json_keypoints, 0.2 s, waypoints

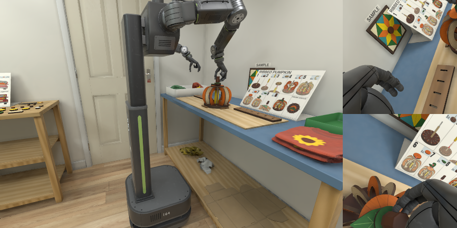R 485 -4 1006, -35 14 -93, 87 -33 -38, 24, tips 12 21 104, 20 58 105, 5 58 105, -8 36 47, -18 35 42. L 482 348 1061, 0 0 -100, -83 56 0, 58, tips 13 -4 105, 20 -74 105, 5 -75 105, -9 -34 55, -18 -33 50. Base. Camera -242 -980 1088, 34 90 -28, 94 -35 -1
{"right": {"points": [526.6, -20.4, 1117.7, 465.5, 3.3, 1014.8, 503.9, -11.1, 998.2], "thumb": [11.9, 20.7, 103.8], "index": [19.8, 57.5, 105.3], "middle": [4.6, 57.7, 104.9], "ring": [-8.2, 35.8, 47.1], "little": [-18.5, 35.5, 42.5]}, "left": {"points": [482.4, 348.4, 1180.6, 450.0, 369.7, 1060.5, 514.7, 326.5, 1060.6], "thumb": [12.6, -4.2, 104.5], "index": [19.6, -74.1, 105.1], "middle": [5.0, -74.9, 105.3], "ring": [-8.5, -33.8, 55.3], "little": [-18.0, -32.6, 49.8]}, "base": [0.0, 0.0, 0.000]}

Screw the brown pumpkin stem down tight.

{"right": {"points": [510.0, -40.8, 1117.0, 476.0, 7.5, 1011.5, 491.5, -15.0, 1000.3], "thumb": [14.9, 33.7, 100.8], "index": [18.8, 50.5, 103.3], "middle": [4.6, 50.7, 102.9], "ring": [-8.3, 35.0, 47.9], "little": [-18.2, 35.5, 42.3]}, "left": {"points": [482.8, 348.7, 1180.5, 450.4, 370.1, 1060.5, 515.1, 326.9, 1060.5], "thumb": [12.6, -3.4, 104.7], "index": [19.5, -74.0, 105.0], "ring": [-8.6, -33.8, 54.5], "little": [-17.6, -32.5, 49.2]}, "base": [0.0, 0.2, 0.000]}
